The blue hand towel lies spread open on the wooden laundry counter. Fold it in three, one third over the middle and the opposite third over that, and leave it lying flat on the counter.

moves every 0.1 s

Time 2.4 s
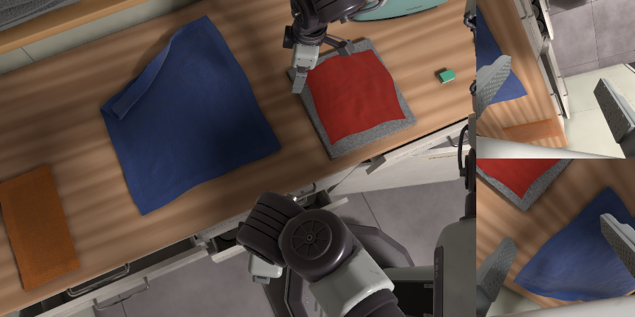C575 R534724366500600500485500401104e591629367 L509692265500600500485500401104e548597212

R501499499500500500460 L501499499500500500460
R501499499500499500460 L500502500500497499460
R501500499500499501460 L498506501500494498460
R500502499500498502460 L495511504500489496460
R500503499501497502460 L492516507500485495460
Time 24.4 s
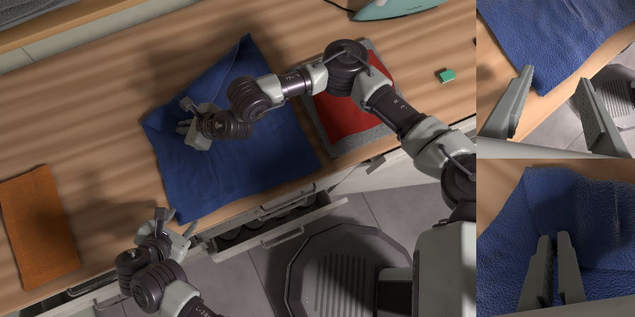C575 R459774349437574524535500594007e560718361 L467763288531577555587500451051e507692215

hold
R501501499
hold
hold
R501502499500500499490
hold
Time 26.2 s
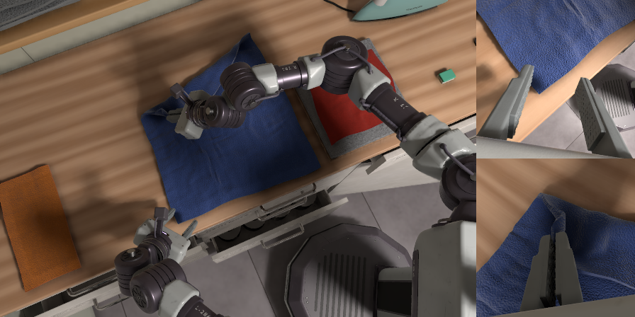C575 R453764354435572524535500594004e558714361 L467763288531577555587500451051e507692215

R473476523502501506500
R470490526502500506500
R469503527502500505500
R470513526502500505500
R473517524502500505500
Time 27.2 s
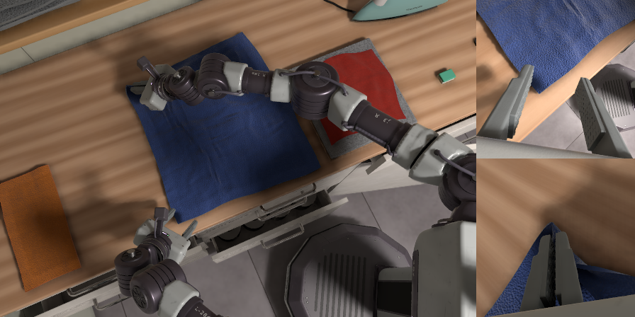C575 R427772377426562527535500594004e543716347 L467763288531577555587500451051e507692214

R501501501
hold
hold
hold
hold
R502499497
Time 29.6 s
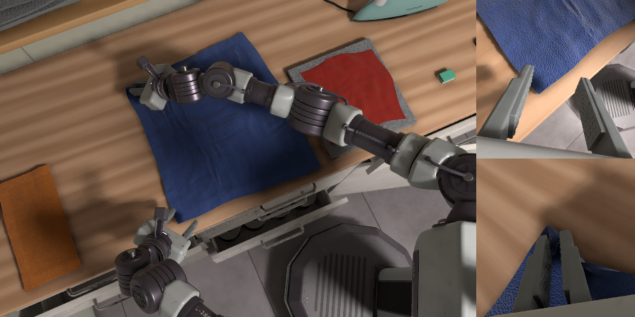C575 R427772377427562527535500594016e543729341 L467763288531577555587500451051e507692215

R497488504501501500537
R495489507500500500500
R493490510
R493490511
R496487507
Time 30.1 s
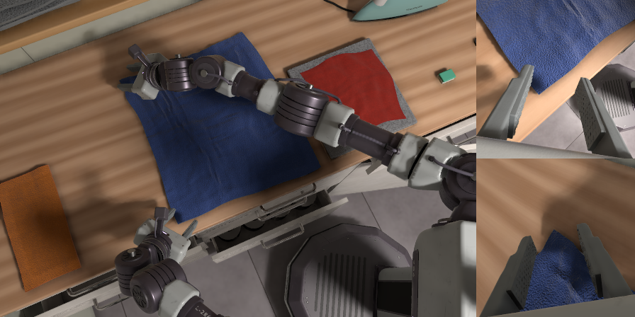C575 R423768383427562527535500594050e535716337 L467763288531577555587500451051e507692214

R501483502
R505481499500498500500e505501506 L502499498500499500500
R508476495500496500500e510510515 L502498499499497500500
R514475487500492499500 L501498500499494501500
R520476476500488498500 L499497500499492501500
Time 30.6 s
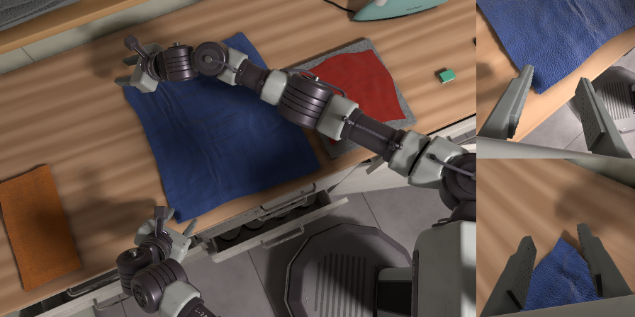C575 R425757381425563522528500596050e537715341 L466763288527578556590500456051e507691213

R525486469499486498500 L497497499499491501500
R527498464499485498500 L498497500499492501500
R526511467499486498500 L498498499499492500500
R523517471499488498500 L498498500499492500500
R516518479499490498500 L498498500499494501500
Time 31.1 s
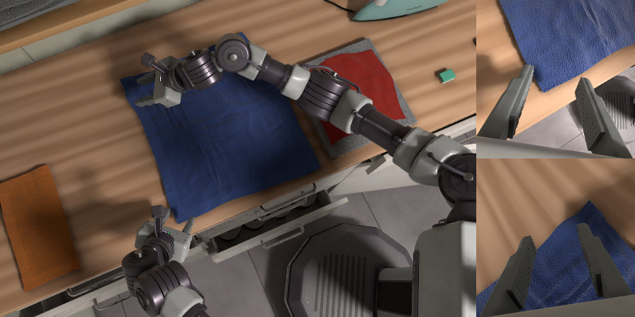C575 R436760366424565504505500600050e549726349 L464762289519579558595500469051e506688209

R511515485500492498500 L500498499500496501500
R506509492 L500498498
L501499498500499500500
L502499499
R502498498
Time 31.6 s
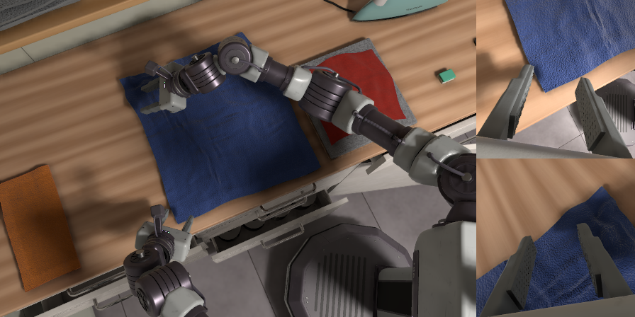C575 R438763363425566500500500600050e551728350 L464762289517580558596500472051e506687208

hold
hold
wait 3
L501499499
hold
hold
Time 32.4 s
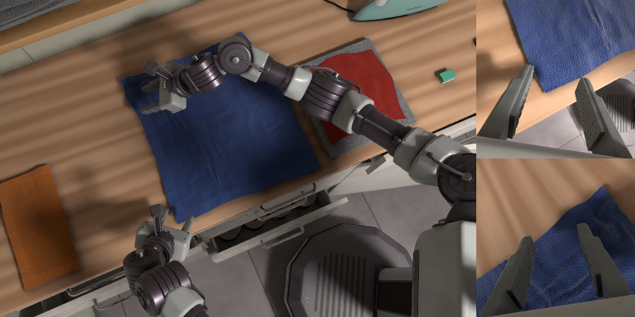C575 R438763363425566500500500600050e551728350 L464762289517580558596500472051e506687208

hold
R500502502500501501500 L503503500
R496509510499504502500 L504512505500501500500
R493515515499506502500 L505519510499503500500
R491516516500506502500 L505520512
R491513513501505502500 L505518511499502500500
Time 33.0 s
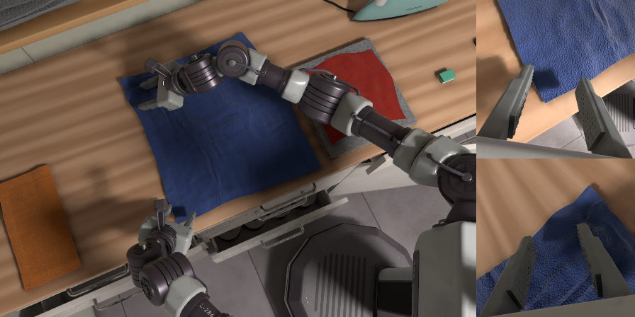C575 R435769369424565504506501600050e550729348 L465769293518580557595500469051e507693215

R492511508501504502500 L505515507
R493508504 L505512506
R495506501 L505510505
R496503500500501500500 L504507504
R498503499 L505506502
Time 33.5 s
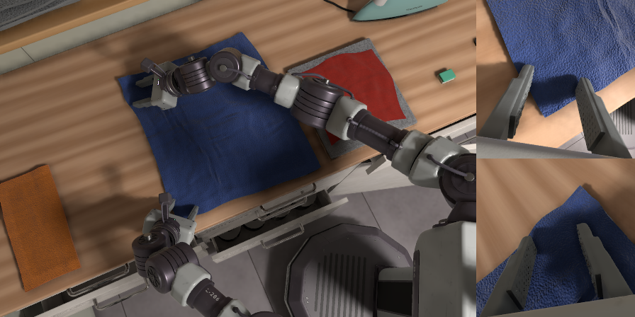C575 R430773372423563508510500600049e545726345 L466774297519580557595500469050e510699221

R499503499 L504505500
hold
L503504499
hold
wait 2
R501503497 L503504500
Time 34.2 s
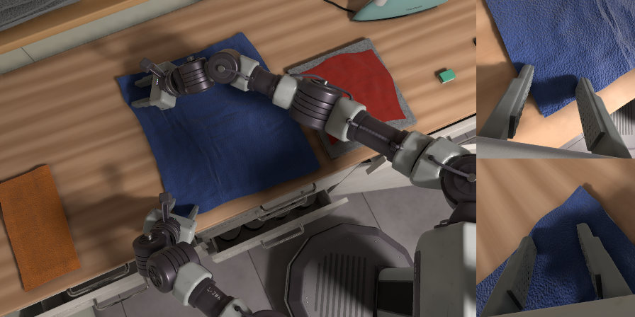C575 R430773372423563508510500599049e544726344 L466774297519580557595500469050e510699222

R503503494 L502504503
R503504491 L501503504
R503504491 L500503504
R503505492 L501503502
hold
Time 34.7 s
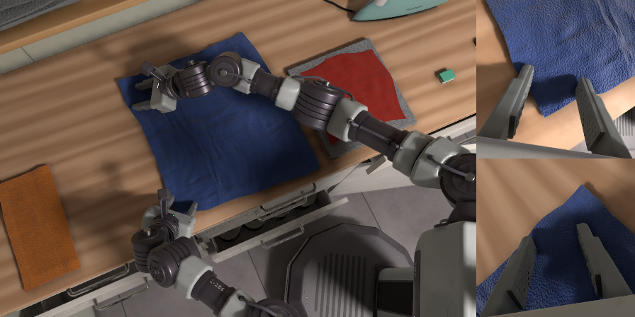C575 R430773370422563508511500599049e546728344 L465774299519580556595500469050e512702226

L503503499
hold
hold
R502505496500499499490 L503503499500500500490
R502505496500499499490 L503503499500500500490
R502505497500500499490 L503503499500500500490
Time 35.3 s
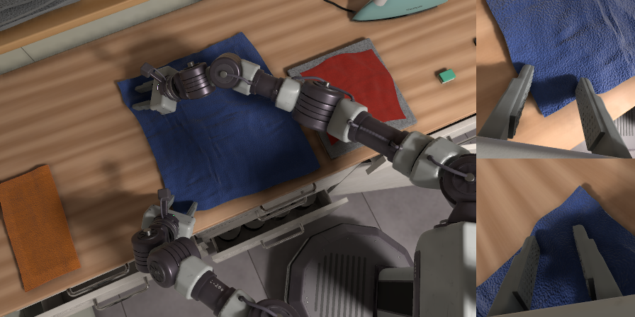C575 R430774369422562508510500599037e546729344 L465774299519580557595500468050e512702226

R502505498500500499490
R501505499500500499490
R501504499500500498490 L503503498499500500490
R502504498500500498490 L502503498499500500490
R502503497500499499490 L502503498500500500490
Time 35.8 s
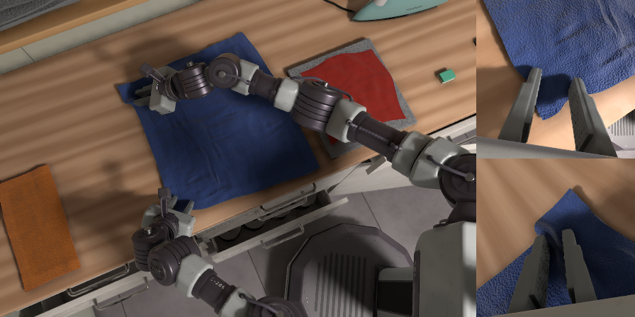C575 R430774369423563508511500599015e545728344 L465775300519581556595500468029e513703227

R502503498500499499491 L503502498500500500490
R502503498500500499493 L504502498500500500490
R502503498500500499495 L504502499500500500490
R502503498 L503502499500499500491
L503502498500499500493
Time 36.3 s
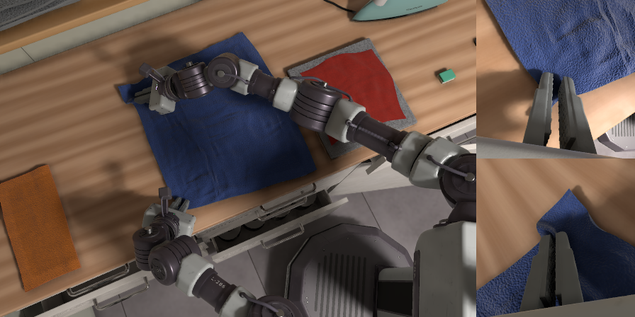C575 R429775369423563508510500600004e545728343 L465776300519580556595500468008e513704227

R502503498 L504502498500500499495
R501503498500500500490 L503502498
L503502499
R501504498 L503503499
hold
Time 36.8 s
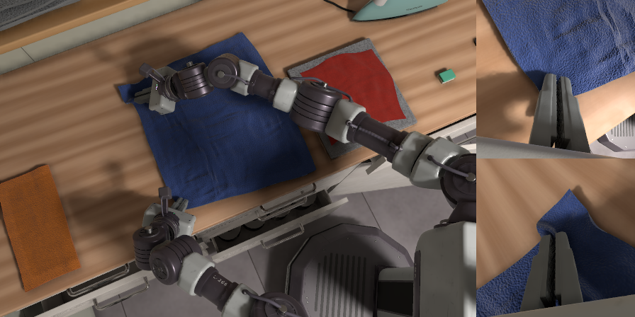C575 R429775369422563508510500599004e544728343 L465776300519580556595500468003e514706229

L504503499
R501504498
R501504498500500499500
hold
R501504498 L503504499
hold
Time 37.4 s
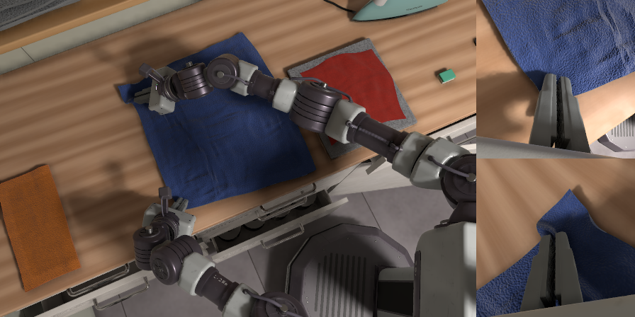C575 R429775369423563508510500599004e544727343 L465776301519580556595500468003e515706229

hold
hold
R500505498
hold
R501504498
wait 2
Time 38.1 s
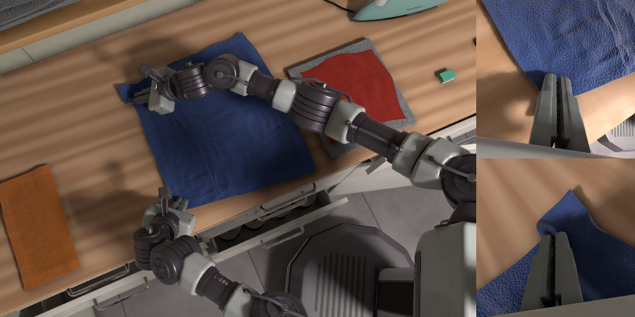C575 R429775369423563508510500599004e543727343 L465776301519580556595500468003e515707229

R501505498 L504504499
hold
hold
L503503499
hold
L504504499
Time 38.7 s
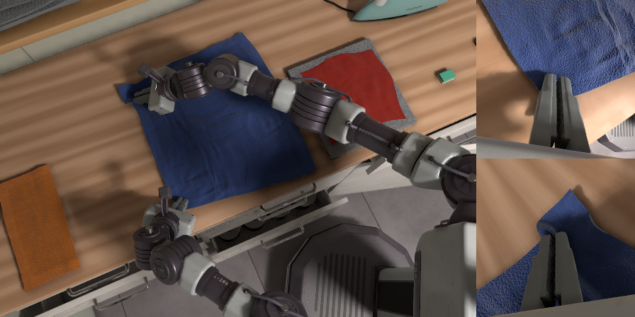C575 R429775369423563508510500599004e543727343 L465776301519580556595500468003e515706229

hold
hold
hold
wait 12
R505497500 L506497500499500500500
R509488502500500498500 L510489501
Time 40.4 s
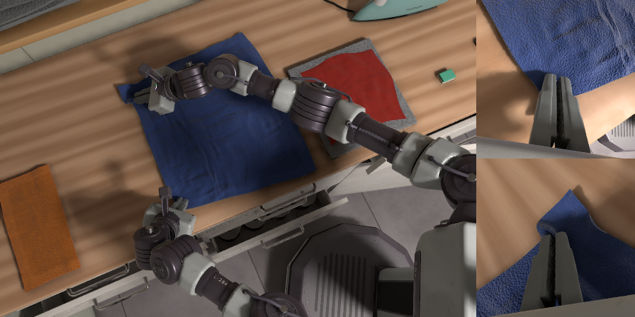C575 R429774369423563508510500599004e544727343 L466776301519581556595500468003e514704228

R515475505500500498500 L516478503499500500500
R521465505500500498500 L521467503498500501500
R528465508500500497500 L527467504497500501500
R532471511500499496500 L531474507497500501500
R535485514500499495500 L534487509497500501500
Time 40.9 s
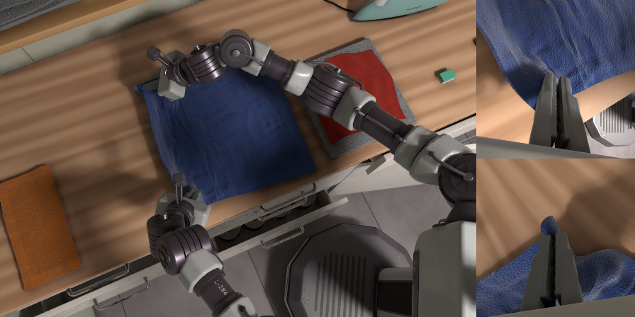C575 R440761374426567508511499599004e552725352 L476763304518583553595500468003e510686220

R537498515499500495500 L536498511497500501500
R538510515499500496500 L535509511497500500500
R536517514499500496500e522511511 L534516510497500500500
R533521512500500497500 L531519509497501500500
R529521510500500497500 L527519508
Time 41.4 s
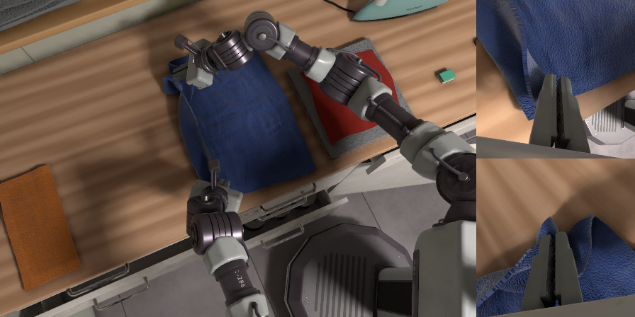C575 R458766382431572508511500599004e565729360 L493767310517586548595499468003e510685220

R521516508 L519515505499500500500
R515512505 L514511503
R509507501 L508506501
hold
hold
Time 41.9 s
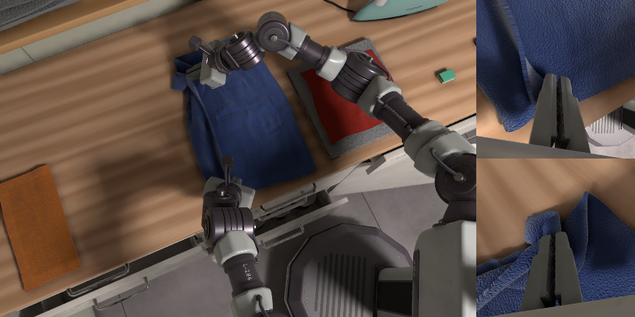C575 R465772384432573507511500599004e571732362 L499773312516587547595499468003e511687222

hold
hold
R500491499500499501500 L501491498499500502500
R499481498499499503500 L500481498499500504500
R497470497498500505500 L497471497499500505500
R494464495497500507500 L494466495498500505500
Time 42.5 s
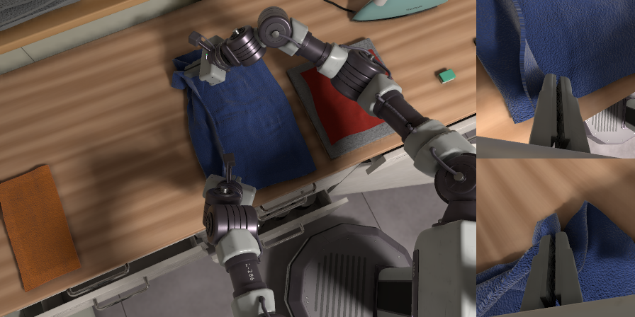C575 R464765384429570506510502599004e571730363 L498766312513588546595503468003e511682221

R491460494497500508500 L491462494497500506500
R488458493496500508500 L489461494497500506500
R489459493496500508500e489493497 L489461494498500506500
R490461494496500508500 L491463494498500506500
R493469495497500507500 L494470495498500505500
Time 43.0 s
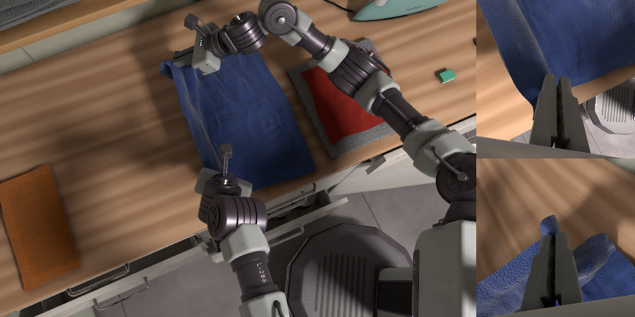C575 R458745382420560502510509599004e568726363 L492746310503590543594512468003e515666221

R497476497498500505500 L497479496498500504500
R500487498499500503500 L499488498
hold
hold
hold
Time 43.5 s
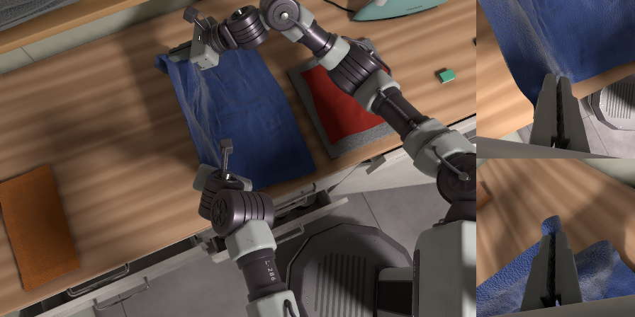C575 R457739381417556501509511599004e568725363 L491741309500591541594515468003e517662221

hold
hold
hold
hold
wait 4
R502505498499500502500 L502507498500500501500
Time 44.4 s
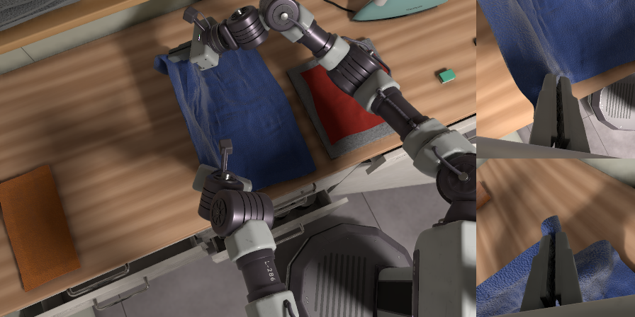C575 R456739381417556501509511599004e568725363 L491741309500591541594515468003e517662221

R503513498498500504500 L502517499
R504522499498500505500 L504526500499501502500
R506527501498500505500 L508529502498501504500
R510530502498500506500 L512530503498500505500
R513529503498500506500 L515530504499500504500
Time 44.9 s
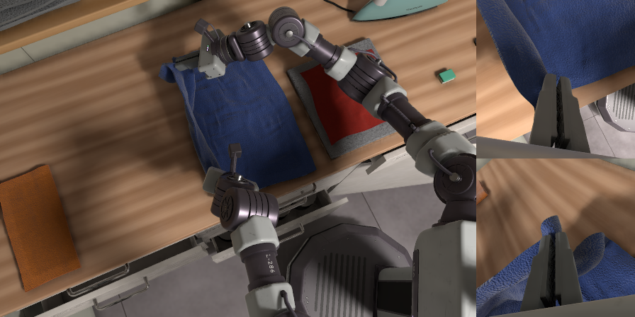C575 R459753382413549500508515598004e576735363 L494755310495592539592519467003e516668224

R515526504498500505500e519521495 L518528505499500504500
R516523505498500505500e517519494 L518524505499500504500
R515518505498500504500 L516518505499500503500
R513512504498500503500 L513512504499500502500
R507505501499500502500 L508506502
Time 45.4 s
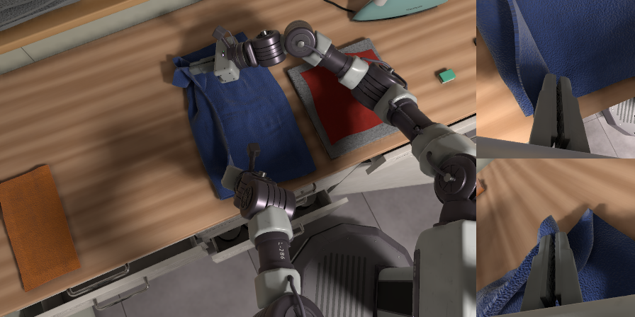C575 R466763385409542498507519598004e586744361 L502766313490592537591523466003e517674229

L504502499500500501500
hold
R501498498 L500498498
hold
hold
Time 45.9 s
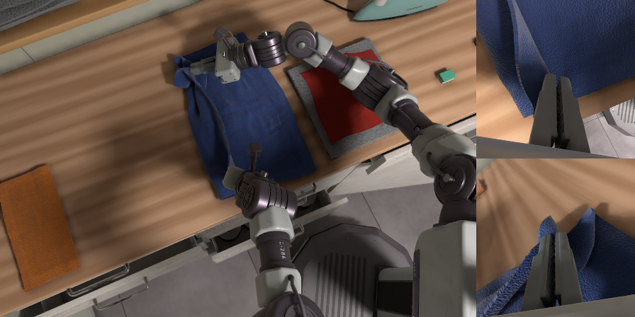C575 R466763385409542498507519598004e587744360 L502766313490592537591524467003e517674230

hold
hold
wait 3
R508498502500500500522 L508498502500499500523
R516496505500500499500 L515496505
R521494508501500497500 L521493507501500498500
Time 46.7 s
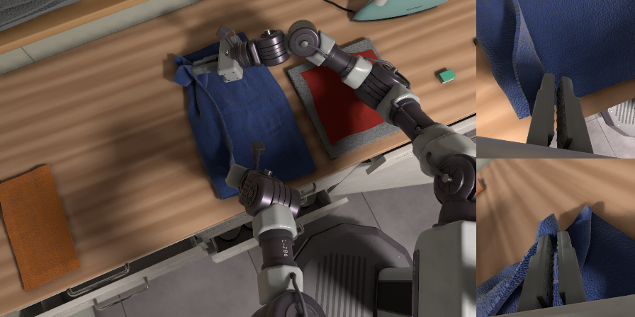C575 R469763386410543498507519598011e590744362 L505766314490592537592523467009e518673231

R522490508503500494500 L522490508502500495500
R520489506504500490500 L520487507503500493500
R516487504505500488500 L517485506504500491500
R512488503505500489500 L513486504504500492500
R509490503504500491500 L509488502503500493500
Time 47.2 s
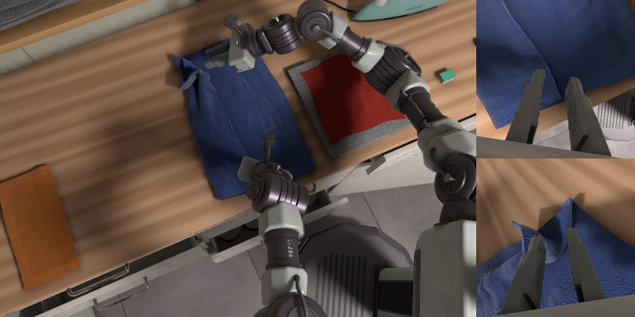C575 R478758389417556502510511599026e592734368 L514760318501591542594514468026e517672229

R506494501502500494500 L506493501502500496500
hold
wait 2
R501498498
hold
L500499498
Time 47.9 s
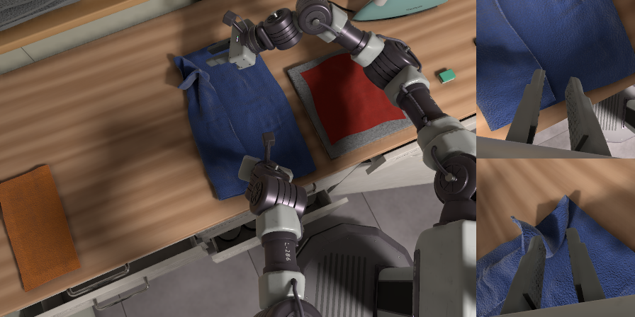C575 R479757390421561503510509599026e591731369 L515758319504590543594511469026e516673228

R501498499
hold
R501498499
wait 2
R497495495502497500524 L507501499502503497524
R492492491503494499500 L514502499503507495500
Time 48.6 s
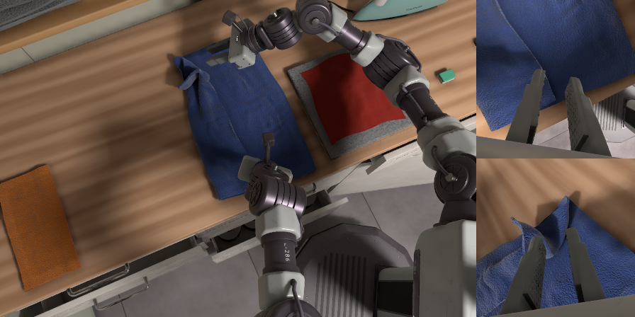C575 R479756390421561502509508599026e590730369 L516758319506590544594510467026e516673228

R486491484504490498500 L519503499506510493500
R482492479504487497500 L521503500508512492500
R480496477505486496500 L523505500509513490500
R480500477505486496500 L524504501509514490500
R483508479503487497500 L524504501509514491500
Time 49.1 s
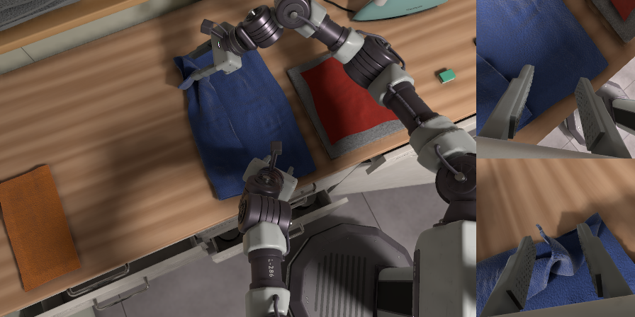C575 R469754380425566490487500599050e576724367 L526761319529581551586501449050e511682222

R486514483501490498500 L523504500509513493500
R489520487501493498500 L521504500508511494500
R492520491501496499500 L517503500506509495500
R496516495500498499500 L512502499505507496500
R499511497 L508501499503504498500
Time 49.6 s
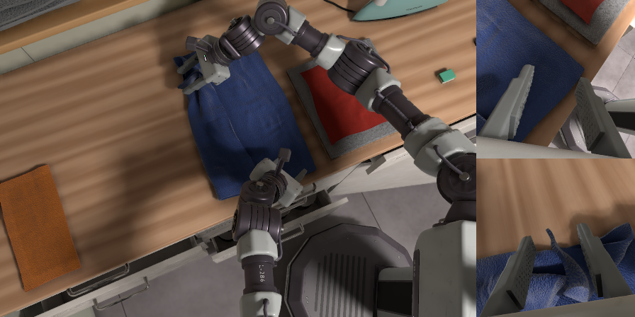C575 R462763375429568482475500597050e567724364 L536763319548570553574500433050e510690220

R501504498 L504499499
hold
hold
hold
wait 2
R501499498500500500460
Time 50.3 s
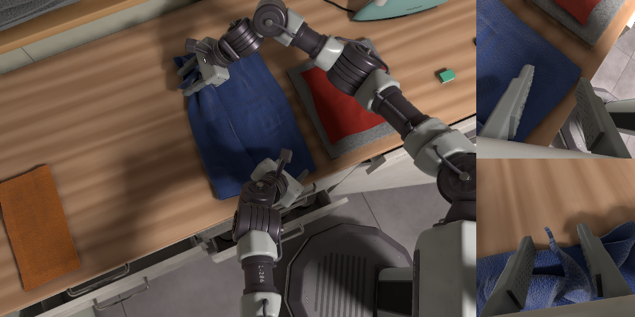C575 R462765375429568482475500597050e567724363 L536763320548570553574500433050e509691220

R501499498500500500460
R502499498500500500460
R502498498500500501460
R502498499501500501465
hold
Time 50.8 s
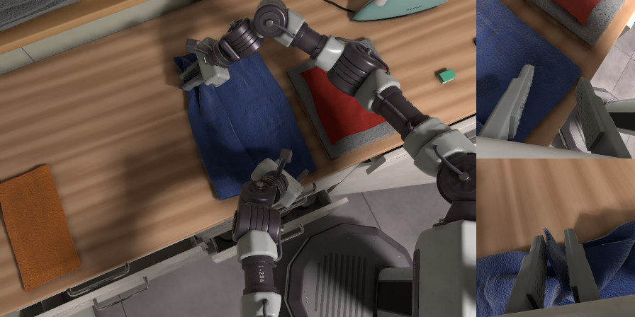C575 R462765375429568482475500597017e568725363 L537763320548570553574500433050e509691220

R501498499500500500500
hold
hold
hold
R502499498
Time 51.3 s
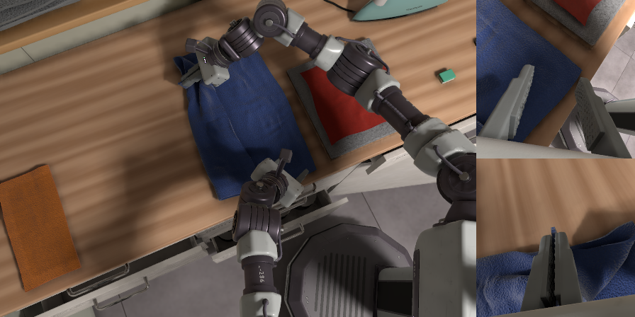C575 R462765375429568482475500597003e568724363 L537763320548570553574500433050e509691220

hold
hold
hold
R500493502500504500500
R498486505500509500500e497502498
R497480509500513500500
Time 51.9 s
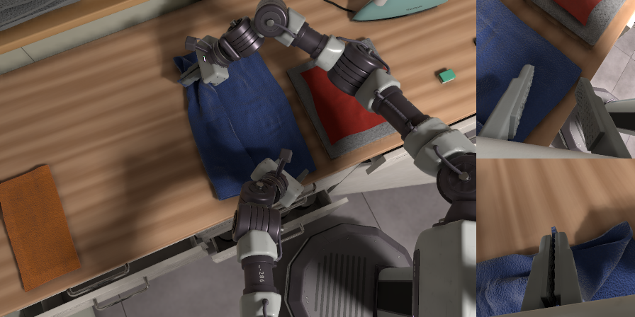C575 R462763376428568486481500598003e568725363 L536763320548570553574500433050e509691220

R496477511500517500500 L501499498
R496477513501519500500
R496479514501519500500
R495481514500519500500
R495483515500519500500
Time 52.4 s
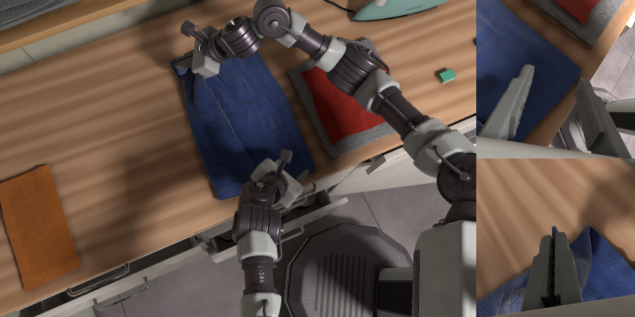C575 R459752384427568509513500599003e567724363 L536763319548570553574500433050e509691220

R496486515500519500500
R498490515500519500500
R501500514501519500500
R504510514501519500500
R506521513500518500500
